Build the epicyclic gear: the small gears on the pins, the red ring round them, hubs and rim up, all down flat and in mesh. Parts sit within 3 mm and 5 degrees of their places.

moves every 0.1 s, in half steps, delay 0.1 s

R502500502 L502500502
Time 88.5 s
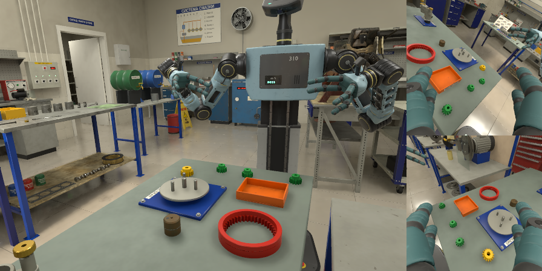C514 R487519490548539421414501448112t519434631i519566631m481566631r481434631e497550576 L594525452405531492479458588112t519566631i519434631m481434631r481566631e677557506

B500496498
B498486491
R498500502 L498498502 B496472483
B494460474
B493450468
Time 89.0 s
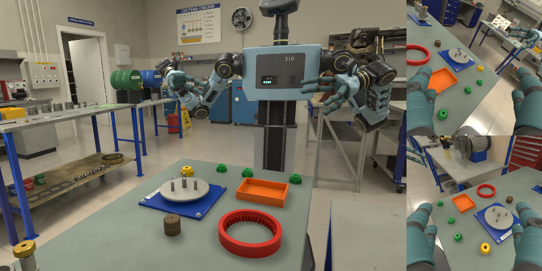C514 R480519496545540420413501451112t519434631i519566631m481566631r481434631e493550581 L585525454405530495482458589112t519566631i519434631m481434631r481566631e671557506

B492443464
B491440463
B491442464
B492447467
B494455472
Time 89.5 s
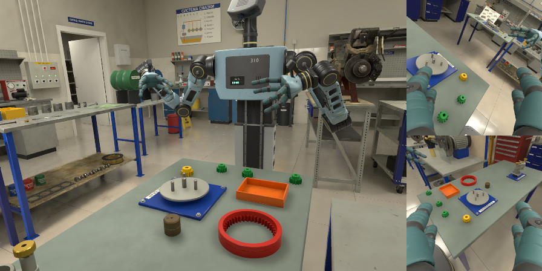C514 R448520521536539415408501462112t519434631i519566631m481566631r481434631e471550605 L548525467405531506492458590112t519566631i519434631m481434631r481566631e639557509

B496467479
B498481487
hold
hold
hold
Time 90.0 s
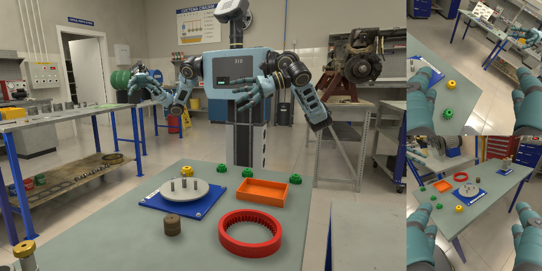C514 R433520537530539413405501468112t519434631i519566631m481566631r481434631e461550619 L529525476406531512498458591112t519566631i519434631m481434631r481566631e622557512

hold
hold
hold
hold
hold
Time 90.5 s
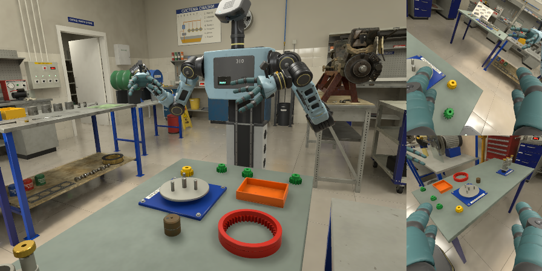C514 R433520537530539413405501468112t519434631i519566631m481566631r481434631e462550618 L529525476406531512498458591112t519566631i519434631m481434631r481566631e623557511

L490514500496504498500t500497500i500504500m500504500r500496500
L472530503494510496500t500488500i500512500m500512500r500488500
L446552503488518494500t500488500i500512500m500512500r500488500
L430568504482524490500t500489500i500511500m500511500r500489500
L418578504476530489500t500489500i500511500m500511500r500489500
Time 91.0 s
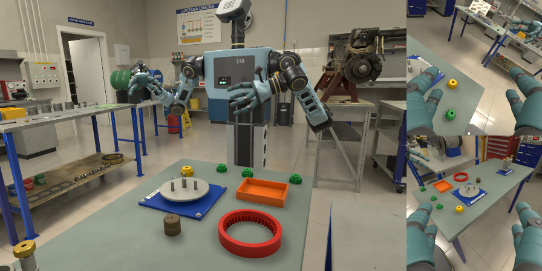C514 R434519537530539413405501468112t519434631i519566631m481566631r481434631e462550618 L524530476407533517503462592094t519554631i519445631m481445631r481555631e621557509

L414582504474534487500t500489500i500511500m500511500r500489500e443500443
L416582504472538485500t500489500i500511500m500511500r500489500e433498443
L420580504472538485500t500489500i500511500m500511500r500489500
L422578504472538485500t500489500i500511500m500511500r500489500
L422576504472538485500t500495500i500510500m500510500r500490500
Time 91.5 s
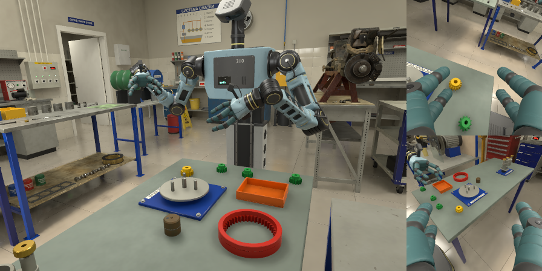C514 R433520536530539413405501468112t519434631i519566631m481566631r481434631e462550618 L506547477417547532524478595061t519538631i519460631m481460631r481540631e610556498

L420576506472538485500t500496500i500505500m500505500r500495500
L416578506470538485500i500501499m500501499r500499499
L412580506470538487500t500493499i500507499m500507499r500493499
L410584506470538487500t500499500i500501500m500501500r500499500e395478472
L420586506472536487500i500501500m500501500r500499500e402478482
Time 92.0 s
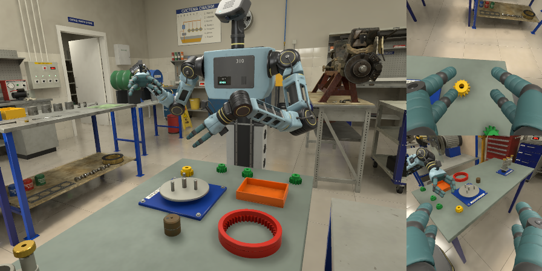C514 R433520537530539413405501468112t519434631i519566631m481566631r481434631e462550618 L489564478434562542548492587045t519530631i519469631m481469631r481531631e593553488

L436584503476530487500t500502500
L462574503482522490500
L482558500
L496536500
L502518502496502500500
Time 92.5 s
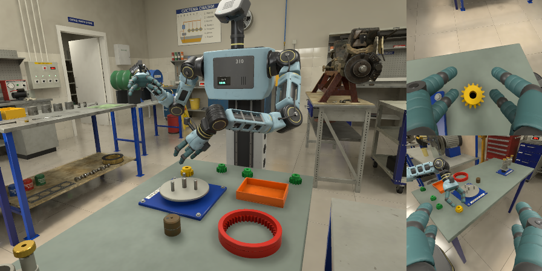C514 R433520537530539413405501468112t519434631i519566631m481566631r481434631e462550618 L478580478446572544563499578047t519531631i519469631m481469631r481531631e577549486

hold
L502500502
hold
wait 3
L504496500
hold
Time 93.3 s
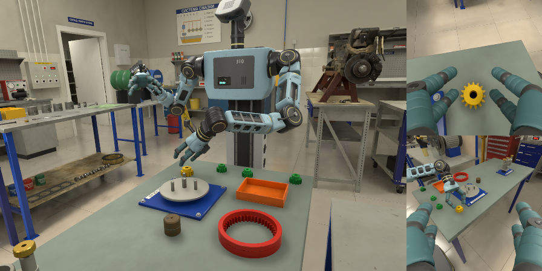C514 R433520537530539413405501468112t519434631i519566631m481566631r481434631e462550618 L478582478447573543563500578047t519531631i519469631m481469631r481531631e577550486

hold
hold
L502510502
L500522502500498502500
L500528502
L502526500
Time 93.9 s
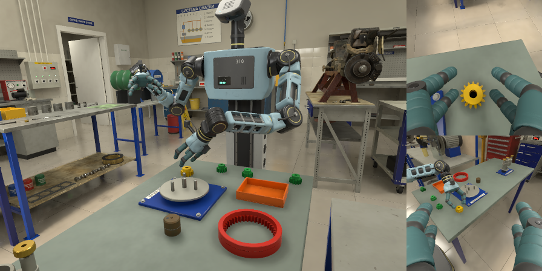C514 R433520537530539413405501468112t519434631i519566631m481566631r481434631e462550618 L479582478447573543563500578047t519531631i519469631m481469631r481531631e577550486

L502520500
L502514500500500500500t500495500i500505500m500505500r500495500
L502510500
Lt500495500i500505500m500505500r500495500
Lt500495500i500505500m500505500r500495500
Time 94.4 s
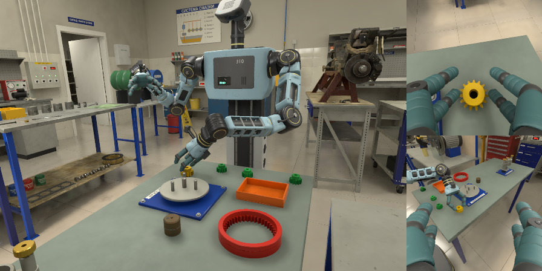C514 R433520537530539413405501468112t519434631i519566631m481566631r481434631e462550618 L478587478446572543562500578040t519528631i519471631m481471631r481529631e577550487

L502500502t500495500i500505500m500505500r500495500
Lt500495500i500505500m500501500r500495500
Lt500495500i500505500m500499500r500501500
Lt500495500i500505500r500501500
Lt500495500i500505500
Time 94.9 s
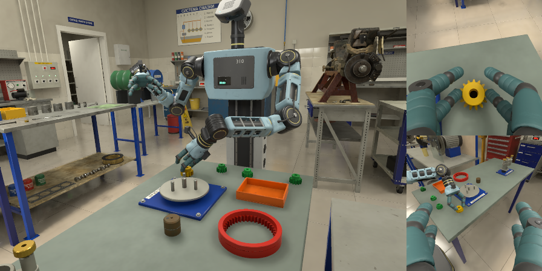C514 R433520537530539413405501468112t519434631i519566631m481566631r481434631e462550618 L478588478446572543562500578026t519521631i519478631m481473631r481525631e577551487

Lt500495500i500505500m500501500
Lt500495500i500505500
Lt500495500i500505500
Lt500495500i500505500
Lt500495500i500505500
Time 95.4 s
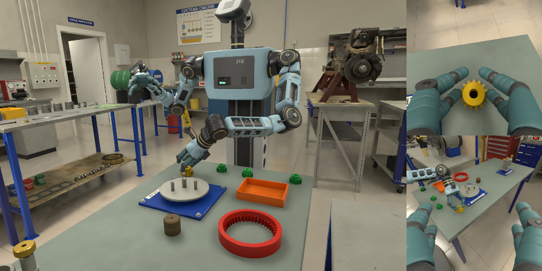C514 R433520537530539413405501468112t519434631i519566631m481566631r481434631e462550618 L478588478446572543562500578011t519513631i519486631m481473631r481526631e577551487

Lt500495500i500505500
Lt500495500i500505500
Lt500496500i500505500
Lt500499500i500503500m500501500r500499500
Lt500496498i500506497m500508498r500492498
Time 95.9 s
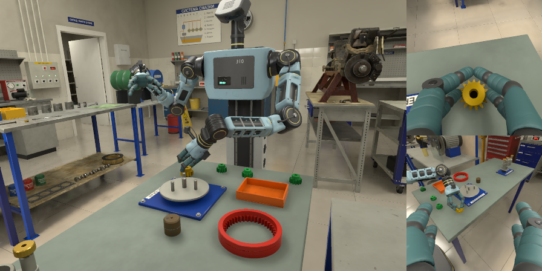C514 R433520537530539413405501468112t519434631i519566631m481566631r481434631e462550618 L478588478446572543562500578000t519506632i519492632m481473631r481526631e577551487

Lt500497498i500504497m500506498r500494498
Lt500496498i500505497m500507498r500493498
Li500505498m500506499r500494499
Lt500497499
hold
hold
hold
Li500504498
hold
Lt500498499
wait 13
Lt500498499
hold
hold
hold
hold
Li500503499
hold
hold
Li500503498
hold
hold
hold
hold
hold
hold
R504500498t500501500i500499500m500499500r500501500 L504496500
R508510488500498502500t500512500i500488500m500488500r500512500 L504480500500498500500
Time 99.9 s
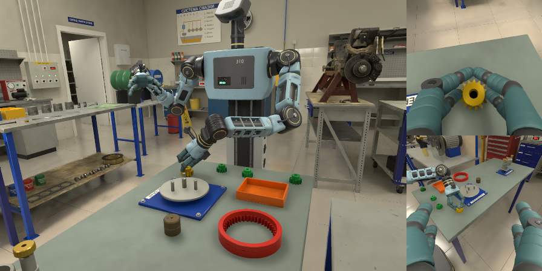C514 R433520537530539413405501468112t519434631i519566631m481566631r481434631e462550618 L478588478446572543562500578000t519505631i519492630m481475631r481524631e577551487

R515526470502496502500 L504462498500494500500i500504499
R525544447504492504500t500511499i500489499m500489499r500511499 L502446488502484498500e506496496
R536560429508490506500t500511499i500490499m500490499r500510499 L501440474504472494500e506496494
R548572415510486508500t500512500i500489500m500489500r500511500 L503438456506462490500
R558578409510484508500t500513500i500488500m500488500r500512500 L503438442506456486500
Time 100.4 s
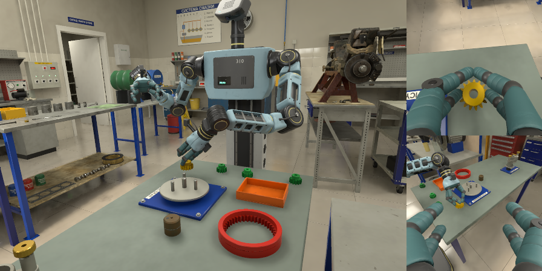C514 R437528527533542416407500463082t519452631i519550631m481550631r481450631e462551617 L478579476443573538554498584000t519505631i519492631m481475631r481524631e578550486

R568578409510482508500t500513500i500488500m500488500r500512500 L503440434504454484500
R576578410512482510500t500512500i500488500m500488500r500512500 L503448434504452484500
R586574416512480510500t500507500i500488500m500488500r500512500 L503454436502452486500
R596572424514478512500t500505500i500494500m500494500r500506500 L501460440500452488500
R605566430514478510500t500504500i500495500m500495500r500505500 L501466442498452490500e490488492
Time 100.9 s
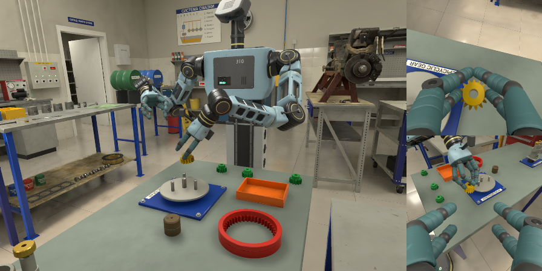C514 R452544509541551424413498451048t519469631i519533631m481533631r481467631e457550614 L479569462442578521523491597000t519505631i519492631m481475631r481524631e578546482

R611564436514478512500i500496499m500496499r500504499e467504451 L503472444496450494500
R617560441512480510500t500509498i500485497m500485497r500515497e477512440 L503478444492450498500
R621556445512480510500t500503499i500495499m500495499r500505499e486520430 L503484444490450502500
R625552449512480510500t500498501i500501501m500501501r500499501e496526422 L503490440488452506500
R625548449510480510500t500496501e508530414 L503496434488452510500t500499499
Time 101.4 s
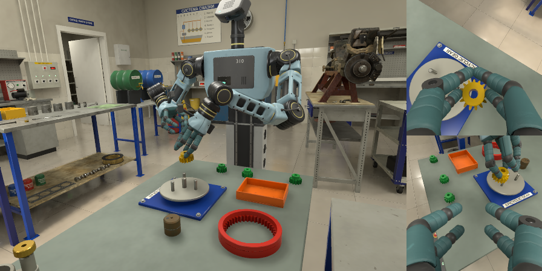C514 R475558496548561437421498439031t519476630i519523630m481523630r481477630e451552604 L478564449441581497487494599000t519505631i519492631m481474631r481524631e577545481

R627548449510482508500e520534408 L502502430486454512500
R627548449510482508500e532534405 L502508428488454514500
R627548449510482508500r500499500e542532403 L503514436488456512500
R625550451510482508500e548526405 L501520448490460510500e500506506
R613556456510482508500e548520415 L501526468494468506500e504502502
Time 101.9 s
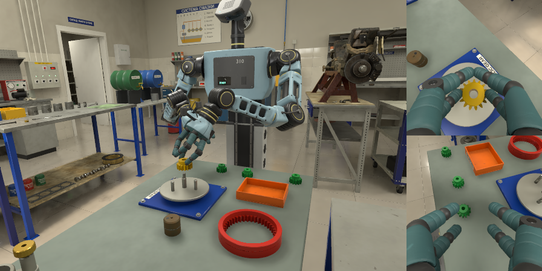C514 R501568486551568448430498429039t519472631i519528631m481528631r481472631e456558585 L479565434440574471456499590000t519506630i519493630m481475631r481524631e578546482

R595560462510482508500 L502526482496478504500e506500498
R564558477508486506500 L502520494e504500498
R534552489
R512536498
hold
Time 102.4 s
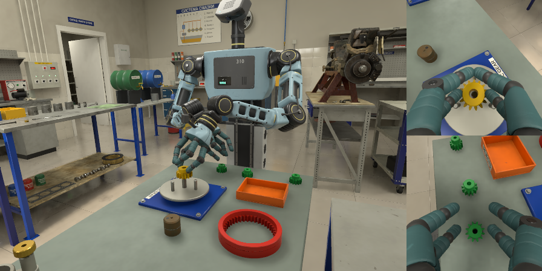C514 R516580480553573458437500422039t519472631i519528631m481528631r481472631e464561573 L479570430442572462445500584000t519506630i519493630m481475631r481524631e578547483

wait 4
Lt500498500
Lt500497500
R502498504 L500498502t500497499
hold
hold
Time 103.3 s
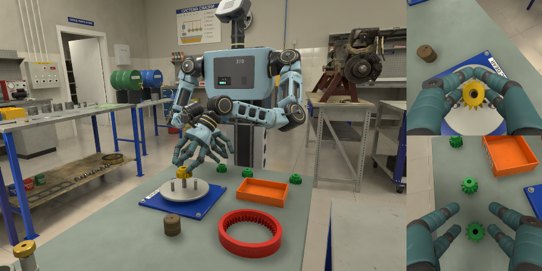C514 R517582480553573457437500422039t519472631i519528631m481528631r481472631e464562573 L479570430442572462445500584000t519505631i519492631m481475631r481524631e578547483

R500498502 Lt500498499
hold
hold
hold
hold
hold
hold
hold
hold
hold
hold
hold
hold
Lt500499499
hold
hold
Lt500498499
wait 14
R500510502500500502500 L500500504500496502500
R498522502 L500502504500492502500e504496498
R496528502 L500504504e506494494
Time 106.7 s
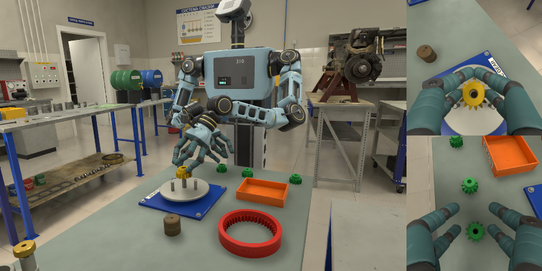C514 R516582480553573458437500422039t519472631i519528631m481528631r481472631e464562573 L479570430442572462445500583000t519506630i519493631m481475631r481524631e578547483

R498528502 L502506502e508492490
R500522502 L502510502e506496494
R502514500t500505500i500494500m500494500r500505500 L502514502
R500510500 L502518502
R500506502t500505500r500505500 L502520502
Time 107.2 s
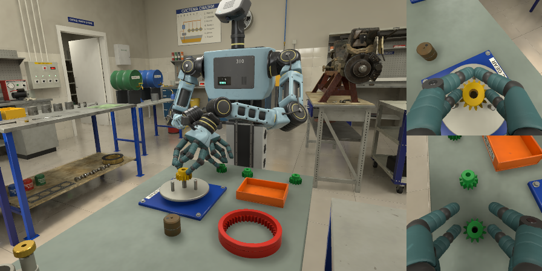C514 R516587480553574458437500422037t519473631i519527631m481527631r481473631e464562575 L478572431443572460442500582000t519506630i519493631m481475631r481524631e579546482

Rt500505500i500494500m500494500r500505500 L502518502
Rt500505500i500494500m500494500r500505500 L500518502
Rt500505500i500494500m500494500r500505500 L500518502
Rt500505501i500494500m500500499r500501500 L500520502
Rt500505500i500494500m500500499r500500499 L502518502t500497500
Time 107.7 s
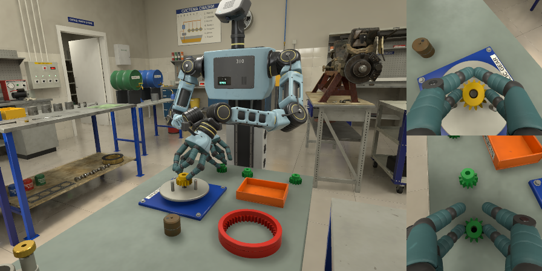C514 R516588480553574458437500422021t519481631i519518631m481520632r481478632e464562575 L479576431443572460442500582000t519506630i519493631m481475631r481524631e580547482

Rt500505500i500494500 L502516502
Rt500506500i500494500 Lt500497499
Rt500505500i500494500
Rt500505500i500494500
Rt500506500i500495500 Lt500498499
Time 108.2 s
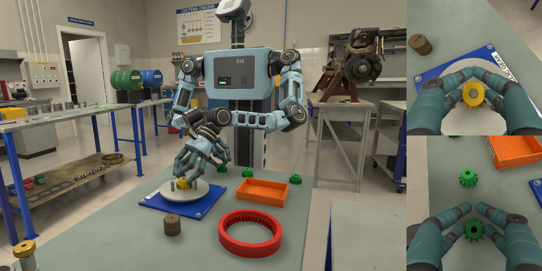C514 R516588480553574458437500422003t519490631i519509631m481521631r481478631e464562575 L478579431443572460442500582000t519505631i519492631m481475631r481524631e580548483

Rt500502499i500497498m500496499r500503499
Rt500505497i500491495m500489497r500510497
Rt500501498i500496497m500494498r500505499
hold
Rm500496499
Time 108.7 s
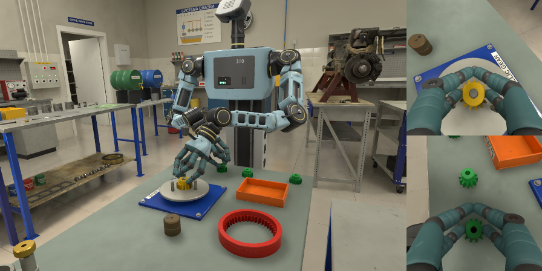C514 R516588480553574458437500422000t519493630i519506630m481519631r481478631e464562575 L478579431443572460442500582000t519505631i519492631m481475631r481524631e580548483

hold
Ri500497499
hold
hold
hold
hold
hold
hold
hold
hold
Lt500499499
hold
hold
Lt500498499
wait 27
Lt500497500
hold
Lt500497499
hold
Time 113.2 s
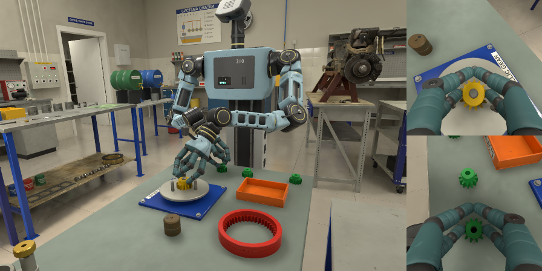C514 R516588480553574458437500422000t519492630i519506630m481520631r481478631e464562575 L478579431443572460442500582000t519505631i519492631m481475631r481524631e580548483

hold
Lt500498499
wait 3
Lt500501500i500500499m500505499r500496499
Lt500513501i500489501m500500499r500501500
Lt500522501i500478501m500495500r500506500
Lt500524500i500477501m500494500r500507500
Lm500494500
Lt500507499
Li500497499m500497500
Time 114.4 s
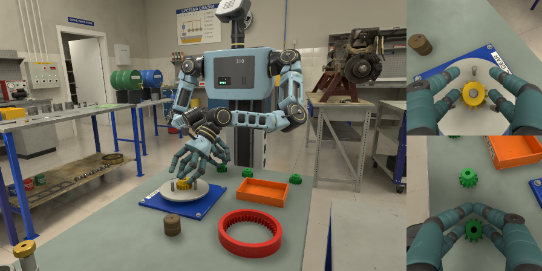C514 R516588480553574458437500422000t519492630i519506630m481520631r481478631e464562575 L478579431443572460442500582044t519530631i519471632m481470631r481530631e580548483

Li500500499
L502488502t500499500
L502470502
L520452506500502500500
L548442509504506498500m500501500
